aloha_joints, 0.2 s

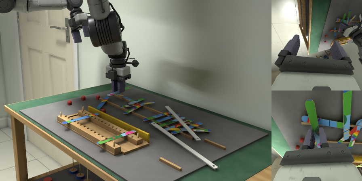R joints 11 7 -66 75 12 -70 33, 282 20 55, 5 4 -100, 49 -87 -1, 18. L joints -33 24 14 122 50 -85 15, 222 330 235, 10 -38 -92, 22 -89 40, 94. Torso joints 658. Base. Camera -268 -1322 492, 41 87 -29, 91 -42 1
[-0.584, 0.419, 0.238, 2.136, 0.871, -1.475, 0.267, 1.00, 0.191, 0.120, -1.152, 1.311, 0.205, -1.230, 0.571, 0.19, 0.658, 0.000, 0.000, 0.000]

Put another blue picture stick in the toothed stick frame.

[-0.585, 0.418, 0.236, 2.137, 0.869, -1.474, 0.268, 1.00, 0.205, 0.190, -1.175, 1.456, 0.261, -1.354, 0.476, 0.15, 0.658, 0.000, 0.000, 0.000]
